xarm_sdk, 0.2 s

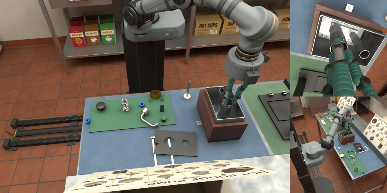R 589 262 960, 0 0 -100, -48 -88 0, 22. Base. Camera 1081 -63 1571, -66 3 -75, 8 100 -3
arm.set_servo_cartesian([589.4, 261.9, 960.1, -180.0, -0.1, -28.5])
arm.set_gripper_position(147)
base.move(0.0, 0.0, 0.0)

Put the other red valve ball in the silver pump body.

arm.set_servo_cartesian([589.8, 261.8, 960.3, -180.0, -0.1, -28.6])
arm.set_gripper_position(170)
base.move(0.0, -0.2, 0.0)
